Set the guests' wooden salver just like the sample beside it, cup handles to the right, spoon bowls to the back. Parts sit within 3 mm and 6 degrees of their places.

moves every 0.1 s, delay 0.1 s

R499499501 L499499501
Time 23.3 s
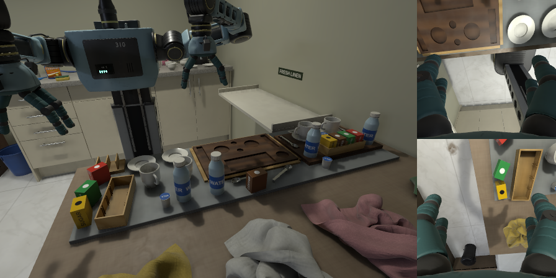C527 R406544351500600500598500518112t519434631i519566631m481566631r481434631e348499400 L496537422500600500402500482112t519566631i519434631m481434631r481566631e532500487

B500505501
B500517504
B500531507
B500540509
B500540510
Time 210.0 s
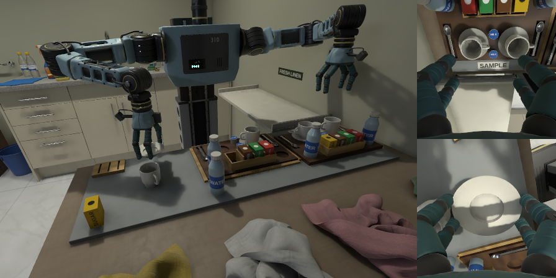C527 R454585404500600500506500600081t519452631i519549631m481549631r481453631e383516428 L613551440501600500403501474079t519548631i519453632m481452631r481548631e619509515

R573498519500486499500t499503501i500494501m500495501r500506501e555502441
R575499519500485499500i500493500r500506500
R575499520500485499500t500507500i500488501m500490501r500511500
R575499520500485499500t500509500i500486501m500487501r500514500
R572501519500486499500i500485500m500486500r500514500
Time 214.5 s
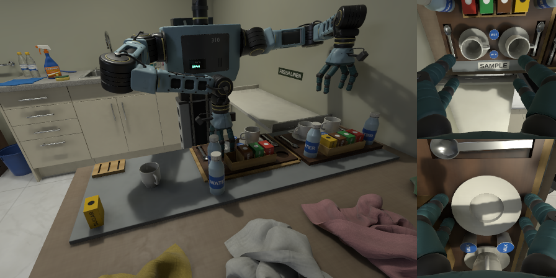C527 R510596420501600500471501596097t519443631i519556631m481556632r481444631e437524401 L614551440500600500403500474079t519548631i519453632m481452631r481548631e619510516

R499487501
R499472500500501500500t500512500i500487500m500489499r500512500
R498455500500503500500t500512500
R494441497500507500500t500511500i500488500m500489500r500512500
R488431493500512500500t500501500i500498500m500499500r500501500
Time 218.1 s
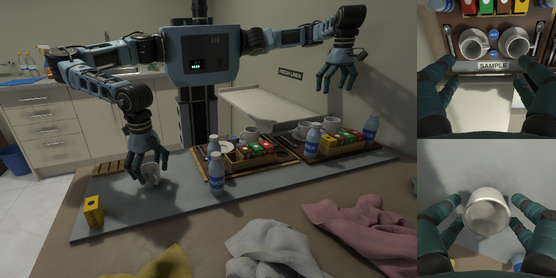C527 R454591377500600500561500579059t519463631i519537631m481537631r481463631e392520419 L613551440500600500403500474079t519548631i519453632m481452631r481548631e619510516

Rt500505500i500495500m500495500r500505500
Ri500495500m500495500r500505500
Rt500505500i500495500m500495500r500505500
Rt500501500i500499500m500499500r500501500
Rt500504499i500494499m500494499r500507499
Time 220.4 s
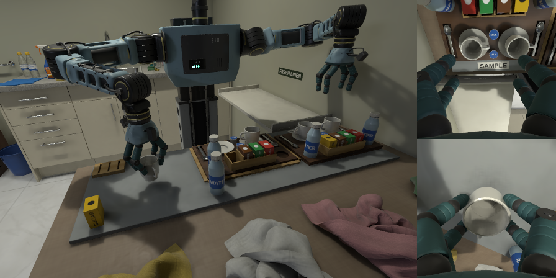C527 R454585377500600500561500579041t519471630i519528631m481528631r481472631e391517419 L613551440500600500403500474079t519548631i519453632m481452631r481548631e619510516

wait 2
R503489503500505500500
R508479507500511500500
R521471516500521500500
R534471526500531500500
R544476532500539500500
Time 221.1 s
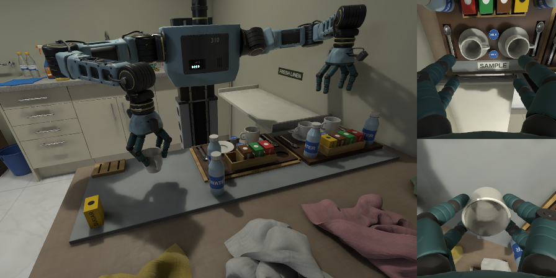C527 R460577382500600500577500564041t519471630i519528630m481528631r481472631e393515417 L613551440501600500403500474079t519548631i519453632m481452631r481548631e619510516

R548483535500544500500
R548489535501547500500e526496478
R546493535501548499500
R545496534500548499500
R545498534500548499500
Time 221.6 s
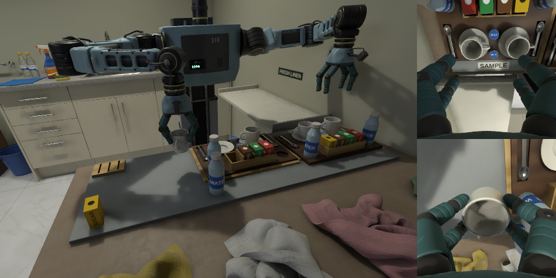C527 R480572397499600500600501501041t519471630i519528630m481528631r481472631e405514409 L613551440501600500403500474079t519548631i519453632m481452631r481548631e619510516

R546500534500548499500
R547502535500548499500
R549507537500548499500e550503482
R550512538500546499500 Le500499499
R544519533500540499500
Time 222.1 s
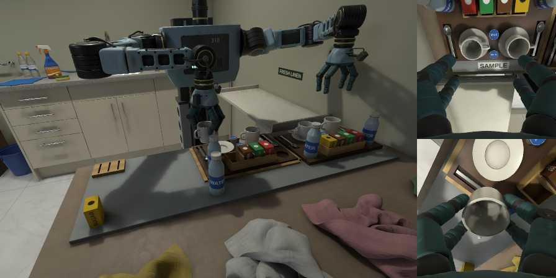C527 R501574413499600499576501435041t519471630i519528630m481528631r481472631e426515401 L613551440500600500403500474079t519548631i519453632m481452631r481548631e619510515

R535525526500531499500
R520527517500520499500
R509524508
R502515503500504499500
R499507501
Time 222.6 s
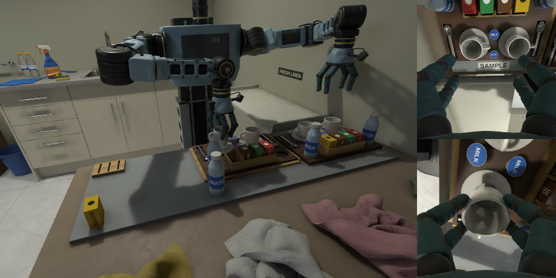C527 R510584420499600500553500415041t519471630i519528630m481528631r481472631e437520400 L613551440500600500403500474079t519548631i519453632m481452631r481548631e619510516

hold
hold
hold
R498500500
R498501500501500500500
R498504500
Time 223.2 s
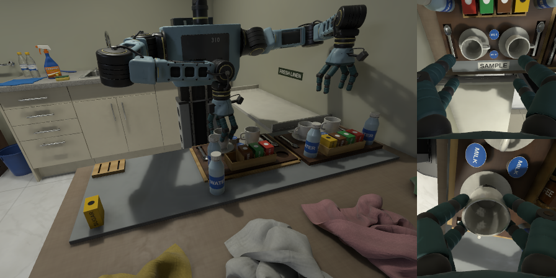C527 R510584420499600500553501415041t519471630i519528630m481528631r481472631e437521400 L614551440500600500403500474079t519548631i519453632m481452631r481548631e619510516

R499506500
R499508500
R499508501t500503500i501494499m501494499r501507499
Rt500501500i500498500m500498500r500503500
Rt500499500i500501500m500501500r500499500
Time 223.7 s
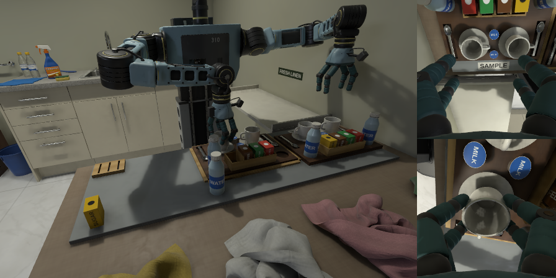C527 R510588420499600501553501415042t519471630i519528631m481528631r481471631e437522401 L614551440500600500403500474079t519548631i519453632m481452631r481548631e619510516

Rt500497500i500503500m500503500r500497500
Rt500495500i500505500m500505500r500495500
Rt500491500i500509500m500510500r500491500
Rt500494500i500507500m500507500r500493500
hold
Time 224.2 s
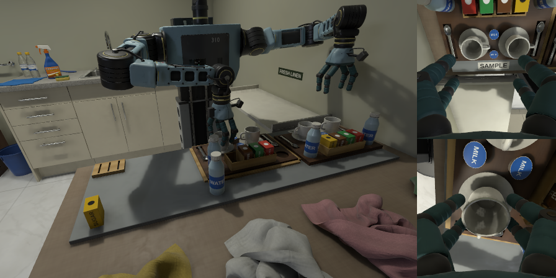C527 R510588420499600501553501415058t519463630i519536631m481536631r481464631e437522401 L614551440500600500403500474079t519548631i519453632m481452631r481548631e619510516

hold
Rt500500501
R499499500
R499492500
R498482500
R495467498
R489457493t500498500i500503501m500503501r500498500
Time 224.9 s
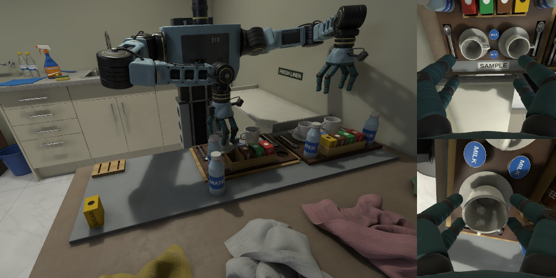C527 R509584420499600501553501415059t519462631i519538631m481537631r481462631e436520400 L614551440500600500403500474079t519548631i519453632m481452631r481548631e619510516

R475454481500501500500
R461458469500502500500i500502500m500502500
R448468459500503500500
R440476453500503501500
R437484450500503501500
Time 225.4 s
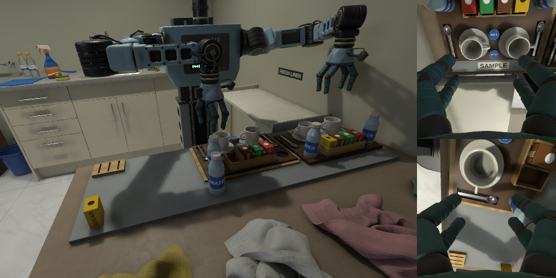C527 R497567408500600501551501414064t519460631i519540631m481540631r481460631e417513403 L613551440500600500403500474079t519548631i519453632m481452631r481548631e619510516

R436489449499503501500
R436494448499503501500e455496526
R435496448499504501500
R435498448500504500500
R434500448500504500500
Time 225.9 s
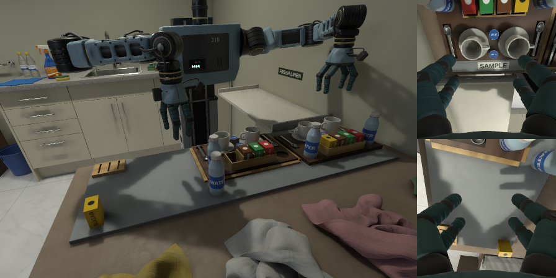C527 R471563384500600500547500412064t519460631i519540631m481540631r481460631e398512413 L613551440500600500403500474079t519548631i519453632m481452631r481548631e619510516

R434503448499504500500
R435506448499503501500
R435509448499503501500
R436512449499503501500
R438518451499503501500e504503496
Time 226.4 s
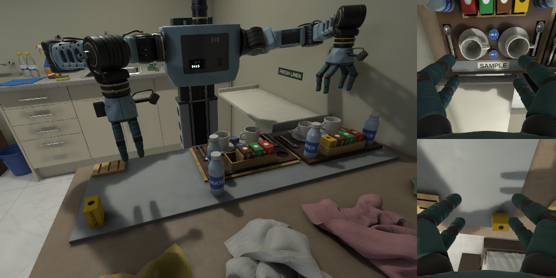C527 R444565360501600501542501409064t519460631i519540631m481540631r481460631e393514417 L613551440500600500403500474079t519548631i519453632m481452631r481548631e619510516

R442525454499503501500e510504491
R453532463e512507490
R465537474e511510492
R479534486498501501500
R490527494
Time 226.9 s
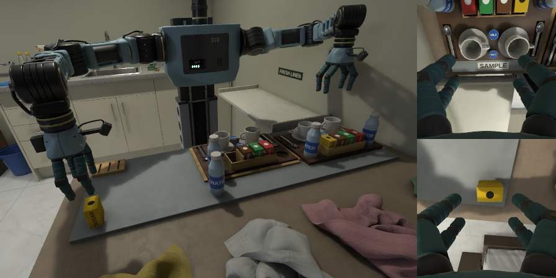C527 R425577343501600501539501408064t519460631i519540631m481540631r481460631e397517414 L613551440501600500403500474079t519548631i519453632m481452631r481548631e619509516

R496517499
hold
hold
hold
hold
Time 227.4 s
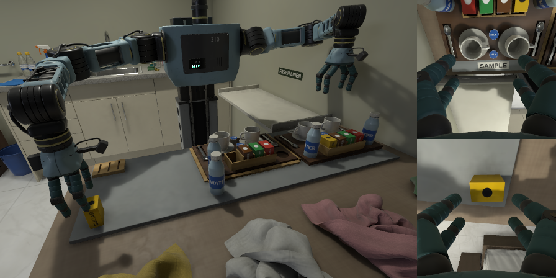C527 R423583342500600500539500408064t519460631i519540631m481540631r481460631e398518414 L613551440500600500403500474079t519548631i519453632m481452631r481548631e619509516

R500505500
R500511500
R500516500
R500518501
R500516501
R500512501
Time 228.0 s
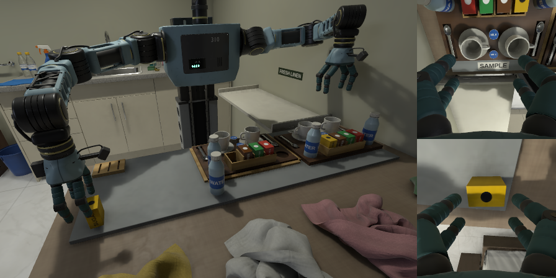C527 R423588341500600500539500408064t519460631i519540631m481540631r481460631e399520413 L613551440500600500403500474079t519548631i519453632m481452631r481548631e619509516

R500507501
R500503501500500500500
hold
Rt500506500i500494500m500494500r500506500
Rt500502500i500497500m500497500r500503500
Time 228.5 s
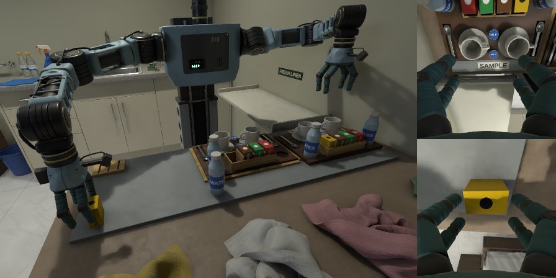C527 R423591341500600500539500408064t519461631i519540631m481540631r481460631e399521413 L613551440500600500403500474079t519548631i519453632m481452631r481548631e619509516

Rt500505499i500491499m500492499r500508499
Rt500505500i500495500m500495500r500505500
Ri500495500m500495500r500505500
Rt500501500i500499500m500499500r500501500
Rt500504499i500494499m500494499r500506499
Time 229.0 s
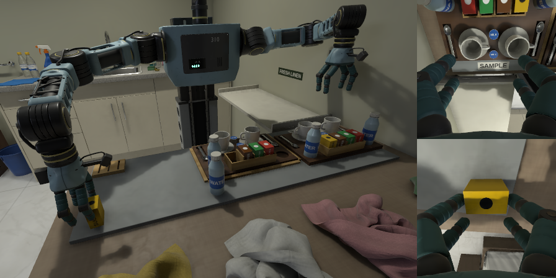C527 R423591341500600500539500408049t519468631i519532631m481532631r481468631e399521413 L613551440500600500403500474079t519548631i519453632m481452631r481548631e619509516

Rt500506499i500491499m500491499r500509499
hold
R500496501t500506499i500490499m500493499r500507499
R500493501
R500489501t500505499i500493499m500499500r500501500
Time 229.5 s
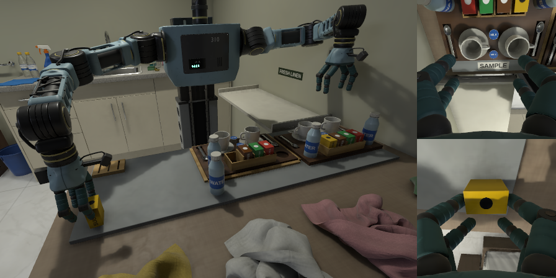C527 R423590341500600500539500408046t519469631i519531631m481522630r481478630e399521413 L613551440500600500403500474079t519548631i519453632m481452631r481548631e619509516

R499486501t500504500i500494500m500503501r500497501
R499485502t500503500i500495500m500504501r500496501
R499486502t500502500i500496500m500504501r500496501
R500491501m500504501r500496501
R500495501i500497499r500497500
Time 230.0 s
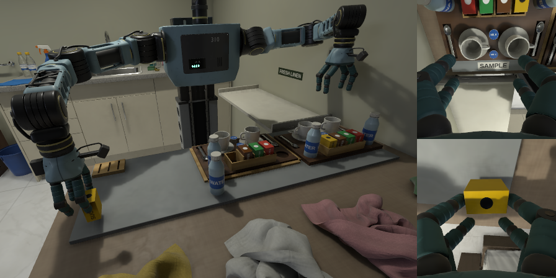C527 R423585342500600500539500408047t519469631i519531631m481526631r481474631e398519413 L613551440500600500403500474079t519548631i519453632m481452631r481548631e619509516

Rt500501500
R500499501
Rt500503500i500495500m500499500r500501500
R500497501t500505499i500492499m500496499r500504499
R500488501
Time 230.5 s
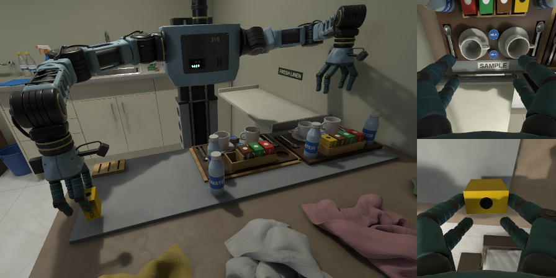C527 R423584341500600500539500408046t519469631i519531631m481527631r481473631e398519413 L613551440500600500403500474079t519548631i519453632m481452631r481548631e619509516

R500476501
R501459502t500503500i500494499m500501500r500500501
R503445503t500502500i500495499r500498501e498481499
R510437507i500496500m500503501r500497501e500479499
R520436512500501500500e501479499
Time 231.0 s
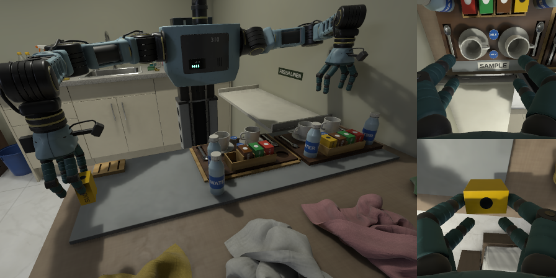C527 R424567342500600500539500408047t519469631i519531631m481526631r481474631e397513414 L613551440501600500403500474079t519548631i519453632m481452631r481548631e619510516

R534449519t500502500i500497500m500502500r500498500e501484500
R547465525500502500500m500502500r500498500
R558482531501502500500i500497499
R565492534501502500500i500496499m500499500r500501500
R569498537501502499500t500504500i500494499m500498500r500502500
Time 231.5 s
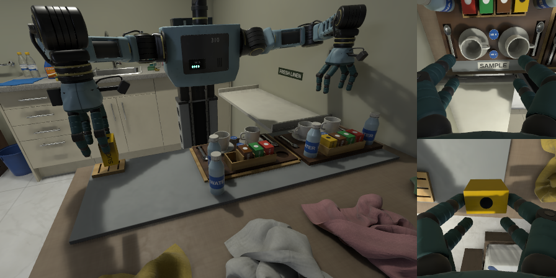C527 R444552353499600499537500407047t519468631i519531631m481528631r481472631e398509414 L613551440501600500403500474079t519548631i519453632m481452631r481548631e619510516

R571500538500502499500t500504499i500493499m500497499r500503499e518497487
R571501538500502499500
R571500538501502499500i500495499m500499500r500501500
R571500538501502499500t500502499m500501500r500499500
R571500538501502499500t500502500i500496499m500502500
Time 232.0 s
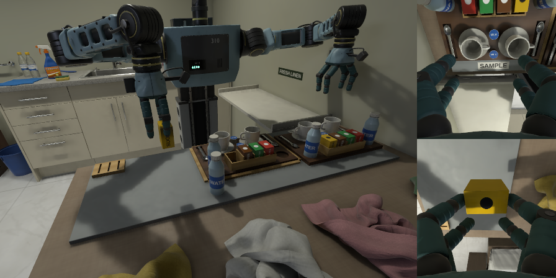C527 R474552370499600499534499406046t519469631i519531631m481526630r481474630e408508408 L613551440500600500403500474079t519548631i519453632m481452631r481548631e619510516

R571501538500502498500r500498500
R570501538500502498500t500504500i500494499m500499500r500501500e546495483
R568505537t500506500i500492499m500497500r500503500
R563511535500502499500m500496500
R553526529t500505499m500498500
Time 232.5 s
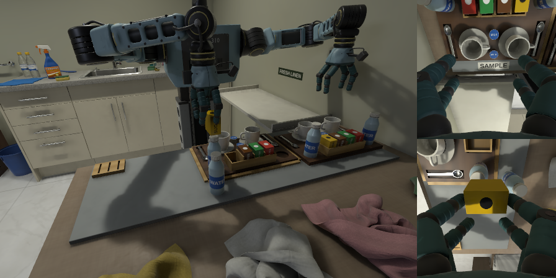C527 R503553387500600499531499405046t519469632i519531631m481525630r481475630e428507401 L614551440501600500403500474079t519548631i519453632m481452631r481548631e619510516

R540541523t500503499i500494499m500501500r500499500
R525550515501501498500i500495499m500503500r500498500
R513550509t500502499i500496499r500497500
R505541504t500502500m500503501
R502529502i500497500r500498501e504512500
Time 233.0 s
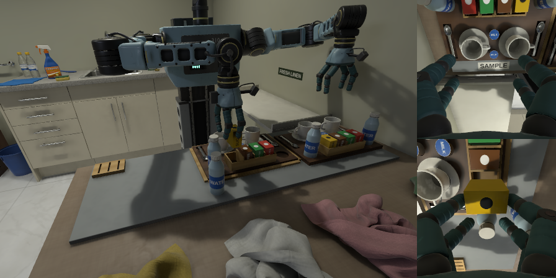C527 R514572393501600500530499405047t519469631i519531631m481526630r481474630e437515400 L613551440500600500403500474079t519548631i519453632m481452631r481548631e619510516

R500516502t500504500i500494499m500499500r500501500e502504500
Rt500505499i500493499m500497499r500503499
R499502501i500492499m500496499r500503499
Ri500493500m500499500r500501500
Rt500503500i500495500r500499501
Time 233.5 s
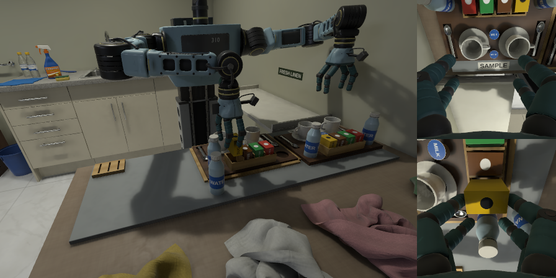C527 R514576393501600500530499405046t519469631i519531631m481525630r481475630e437516400 L614551440500600500403500474079t519548631i519453632m481452631r481548631e619510516

Rt500502500m500502501r500498501
Ri500496499m500502500r500498500
R498499501m500502500r500498500
Rt500502500m500502500
hold
Ri500495499m500499500r500501500
